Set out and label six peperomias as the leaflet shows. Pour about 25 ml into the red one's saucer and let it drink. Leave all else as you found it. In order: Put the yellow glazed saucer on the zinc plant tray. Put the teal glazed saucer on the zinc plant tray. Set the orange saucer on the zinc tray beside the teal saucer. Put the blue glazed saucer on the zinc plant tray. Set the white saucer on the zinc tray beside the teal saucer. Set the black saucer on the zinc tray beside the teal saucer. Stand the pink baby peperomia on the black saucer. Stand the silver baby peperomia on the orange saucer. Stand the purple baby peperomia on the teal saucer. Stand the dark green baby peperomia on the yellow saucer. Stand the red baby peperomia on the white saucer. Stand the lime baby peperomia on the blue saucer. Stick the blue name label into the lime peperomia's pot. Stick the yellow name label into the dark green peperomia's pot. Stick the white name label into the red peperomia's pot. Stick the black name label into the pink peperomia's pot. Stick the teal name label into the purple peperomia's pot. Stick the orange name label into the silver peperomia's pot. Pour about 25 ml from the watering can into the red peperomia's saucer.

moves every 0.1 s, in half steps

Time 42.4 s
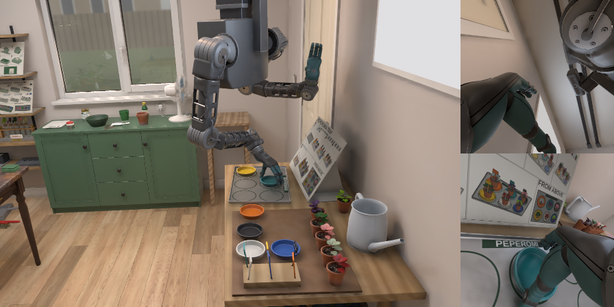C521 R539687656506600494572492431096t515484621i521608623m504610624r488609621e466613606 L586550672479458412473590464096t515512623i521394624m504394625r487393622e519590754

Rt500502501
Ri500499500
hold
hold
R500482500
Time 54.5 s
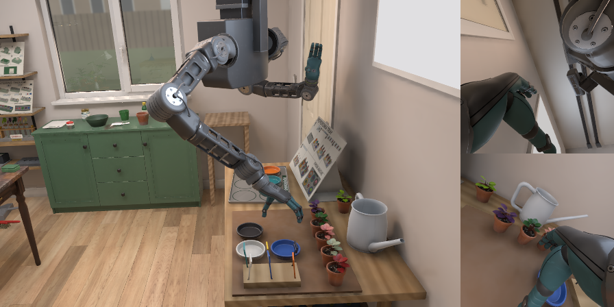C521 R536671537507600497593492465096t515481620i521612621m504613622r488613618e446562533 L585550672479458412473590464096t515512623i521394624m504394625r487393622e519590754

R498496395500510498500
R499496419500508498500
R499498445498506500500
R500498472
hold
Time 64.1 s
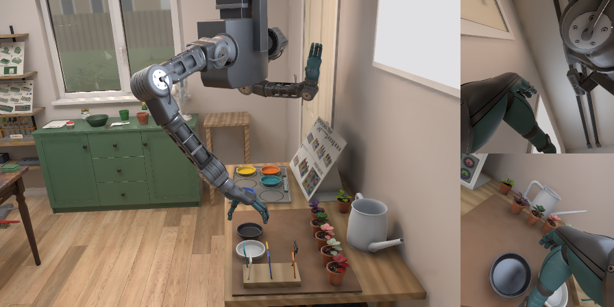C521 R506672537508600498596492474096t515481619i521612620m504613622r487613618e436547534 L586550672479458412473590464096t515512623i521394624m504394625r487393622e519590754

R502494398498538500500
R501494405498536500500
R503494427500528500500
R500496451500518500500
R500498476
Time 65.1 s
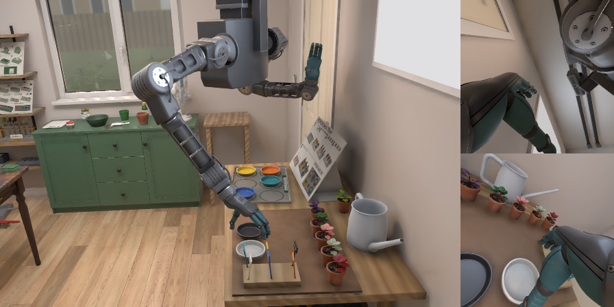C521 R506670518507600496587492451096t515481619i521612620m504613622r487613618e437546533 L586550672479458412473590464096t515512623i521394624m504394625r487393622e519590754

R500504500
R502518500
R504536499
R506558501
R506570499t500504502i500496502m500496502r500496502
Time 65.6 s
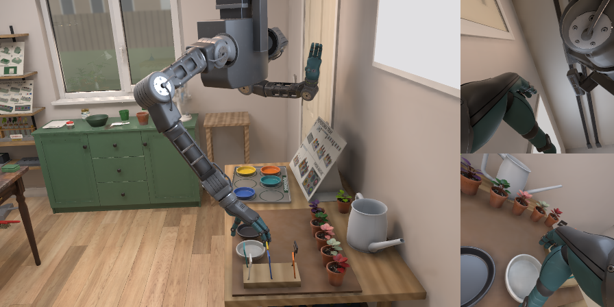C521 R507679518507600496587492451096t515481619i521612620m504613622r487613618e437553535 L585550672479458412473590464096t515512623i521394624m504394625r487393622e519590754

R502564502t500505502i500498501m500499501e510560515
R500548500t500504502i500497502m500497502r500497502e512542510
R500524498t500503501i500499500m500499500
Rt500500501i500499501m500498501
Rt500502500i500498500
Rt500500501i500498502m500496502r500496502
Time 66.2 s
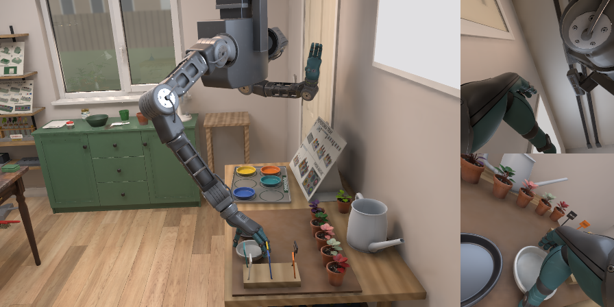C521 R507687518507600496587492452096t515485622i521609622m504609624r487610620e439563537 L585550672479458412473590464096t515512623i521394624m504394625r487393622e519590754

Rt500512503i500489503m500488502r500488502
Rt500510502i500490502m500488501r500488501
Rt500510502i500487502m500488501r500488500
Rt500497499i500501500m500501500r500498500
Rt500503501i500501500m500501500
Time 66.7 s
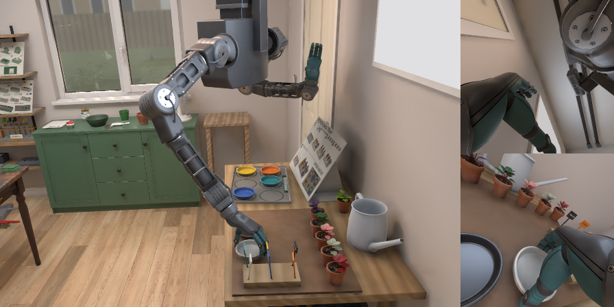C521 R507687518507600496587492452095t515490623i521600625m504599625r487596622e439563537 L586550672479458412473590464096t515512623i521394624m504394625r487393622e519590754

R500500500t500509502i500499501m500501500r500502500
Rt500511502i500494501m500498500r500499500
Rt500512503i500495501m500492500
Rt500513504i500491501
Ri500492501r500498500
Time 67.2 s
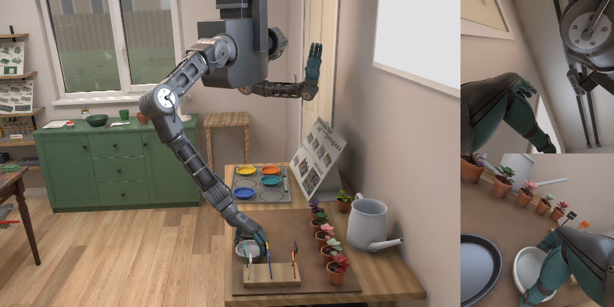C521 R507687518507600496587492452095t515489623i521600626m504599625r487597622e439563537 L586550672479458412473590464096t515512623i521394624m504394625r487393622e519590754

Ri500494500m500495500
hold
R498500502
R500482502
R501464504
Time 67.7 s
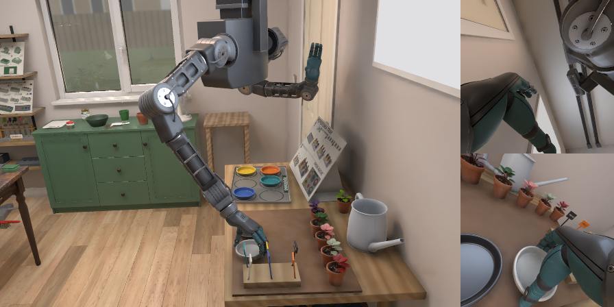C521 R507686518507600496587492452095t515489624i522600625m504600625r487597621e439561537 L586550672479458412473590464096t515512623i521394624m504394625r487393622e519590754

R501448522500502498500
R500448551500504500500
R499466585500506500500
R500486603500508500500
R500498615500508500500
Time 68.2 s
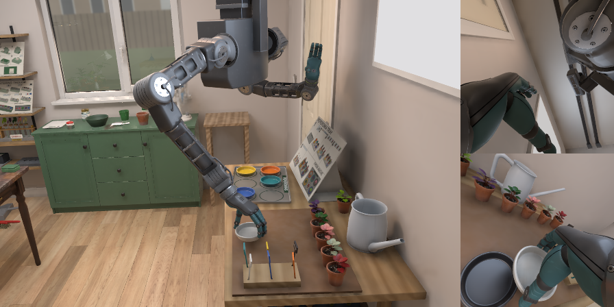C521 R507676533507600495585492448095t515490624i522600625m504600625r487597621e437554535 L585550672479458412473590464096t515512623i521394624m504394625r487393622e519590754

R500502617500508500500
R500502615500508500500
R500502615502508500500i499493501r501497500
R500502615502508500500
R500502615500508500500e499558531
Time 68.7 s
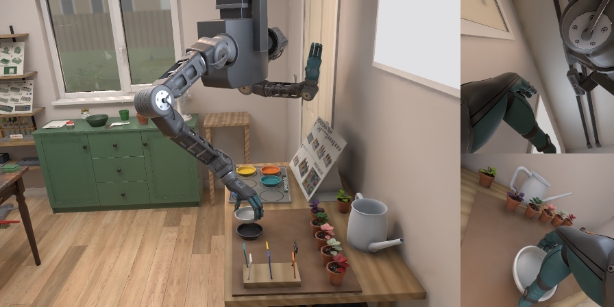C521 R507677562507600495581492442095t515490624i521600625m504600625r487597621e435564540 L585550672479458412473590464096t515512623i521394624m504394625r487393622e519590754

R500502615500508500500e500562536
R502500613500508500500e499566545
R500500615500508500500e498568553
R500502615500508500500
R500502615500508500500t498514503i499494502
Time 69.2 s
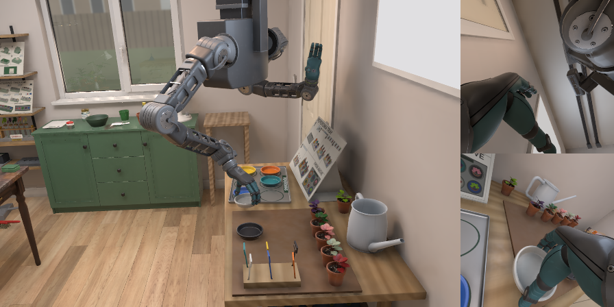C521 R507677591506600494576491436095t515490624i521600625m504600625r487597621e435581552 L586550672479458412473590464096t515512623i521394624m504394625r487393622e519590754

R500502613500508500500
R498502616502508500500
R498502616502508500500
R498502616500508502500e512554587
R500500615500508502500e516550591
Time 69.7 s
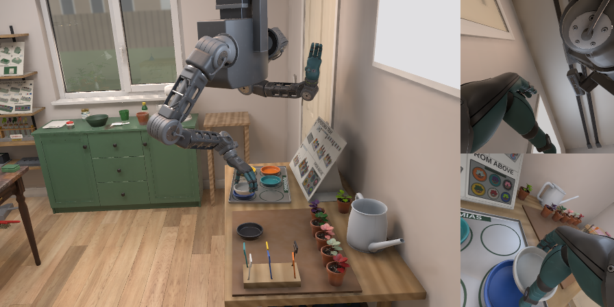C521 R507677621506600494572492431095t514490624i521600625m504600625r487597621e435596573 L585550672479458412473589464096t515512623i521394624m504394625r487393622e519590754

R502500615500508500500e517544595
R500502613500508500500
R499502609500508500500
R500502601502508500500
R498502579
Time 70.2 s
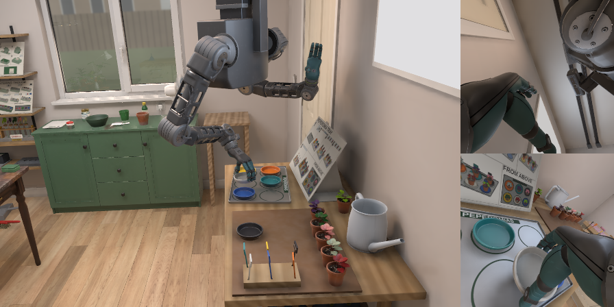C521 R507677649506600494566492426095t514490624i521600625m504600625r487597621e439604598 L586550672479458412473590464096t515512623i521394624m504394625r487393622e519590754

R500502553500504500500
R500500524
hold
hold
hold
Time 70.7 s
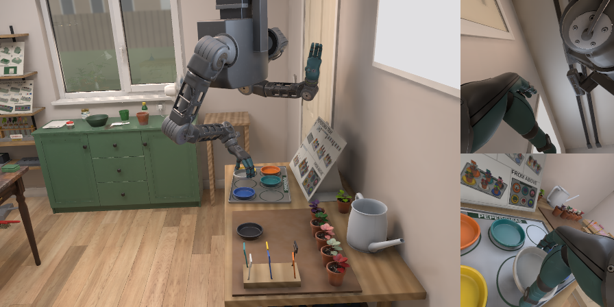C521 R507677656506600494565491424095t514490624i521600625m504600625r487597621e441605604 L585550672479458412473590464096t515512623i521394624m504394625r487393622e519590754

R500500500
hold
R502506502
R509518505
R511530506t500513503i499493501m501494500r500496501
R507540505
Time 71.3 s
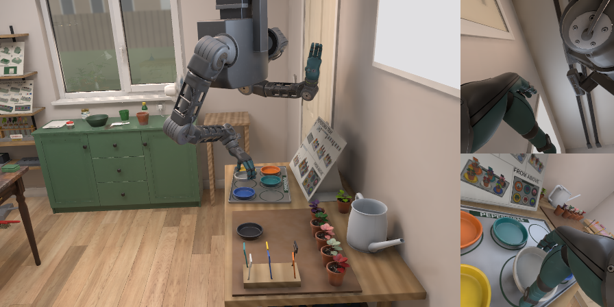C521 R509681657506600494565492425095t514490624i521600625m504600625r487597621e443606606 L586550672479458412473590464096t515512623i521394624m504394625r487393622e519590754

R503538504e519508505
R500530500r501498500
R502516500t500507502i499497501m500497501r500499500
Rt499500500i500501500m500501500r500501500
Rt500498499i500502500m500502500r500502500
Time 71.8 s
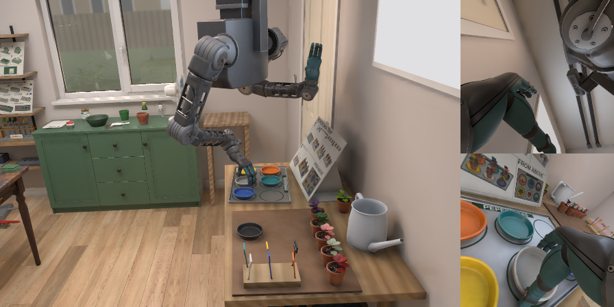C521 R509687657506600494565491424096t515489623i521601625m504600625r487597622e446607607 L585550672479458412473590464096t515512623i521394624m504394625r487393622e519590754

R500500500t500497499i500503500m500504500r500504500
Rt500495497i500507498m500508499r500509499
Rt500496498r500509499
Rt500499500i500503499m500504499r501507499
Rt500502501
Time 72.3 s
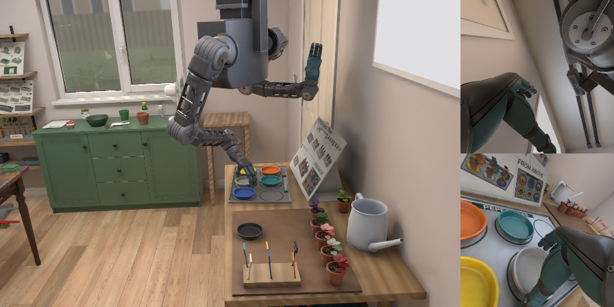C521 R509687657506600494565492424096t515484621i521608623m504608624r487607621e446607607 L586550672479458412473590464096t515512623i521394624m504394625r487393622e519590754

hold
hold
R500478500
R499458494t500496498i500505497m500505498r500505497
R497446468500496500500t500495497
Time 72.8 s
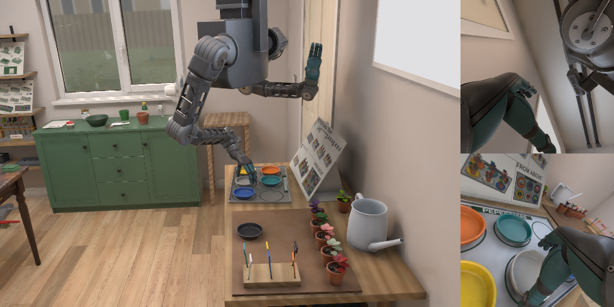C521 R509683657506600494565492424096t515486622i521608623m504609624r488609620e444606606 L586550672479458412473590464096t515512623i521394624m504394625r487393622e519590754

R498450434500494500500i500506497m500504498
R499464401500492500500i500506497
R498482387500490500500e477474392
R497492379500488500500e482466387
R497492377498488500500e484458389
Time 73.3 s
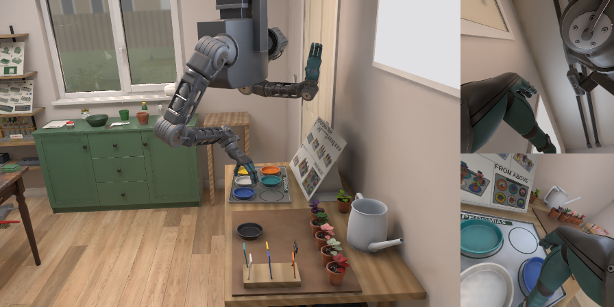C521 R508675633506600495571492430096t515481619i521610622m504613622r488613618e437600583 L586550672479458412473590464096t515512623i521394624m504394625r487393622e519590754

R497492379498490498500e485448395
R499492381500490498500e490442398
R497494379500490500500
R497494377500488500500
R497494379500488500500
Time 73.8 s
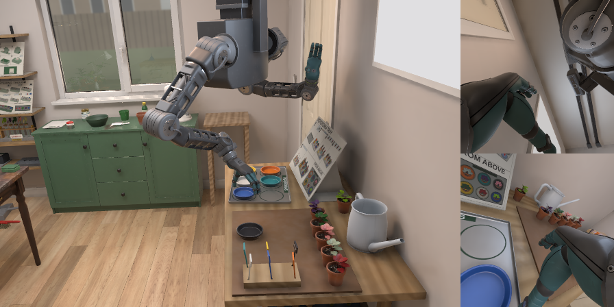C521 R507674602506600495577492437096t515481619i521610622m504613622r488613618e434585557 L586550672479458412473590464096t515512623i521394624m504394625r487393622e519590754

R497492379500490500500
R497492379500490500500
R495492379500490500500
R497492379500490500500
R497494381498490500500
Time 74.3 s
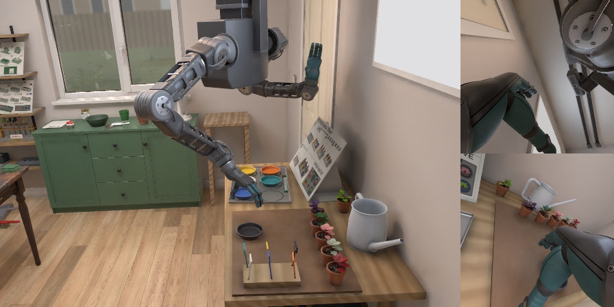C521 R506672572506600496583492444096t515481619i521610622m504613622r488613618e434564541 L586550672479458412473590464096t515512623i521394624m504394625r487393622e519590754

R498494383498488498500
R495494393500490500500
R497494415500492500500
R499496441
R500498472
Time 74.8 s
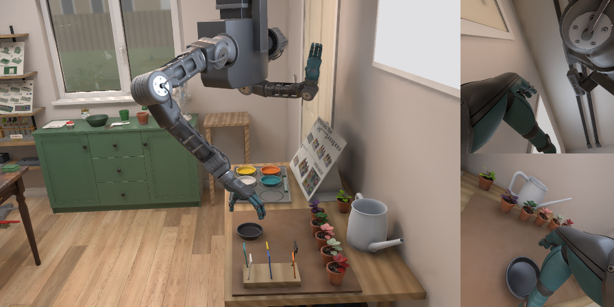C521 R506671548507600496587492451096t515481619i521610622m504613622r488613618e435551535 L586550672479458412473590464096t515512623i521394624m504394625r487393622e519590754

hold
hold
hold
R504514499505500505500
R510530498512498510500
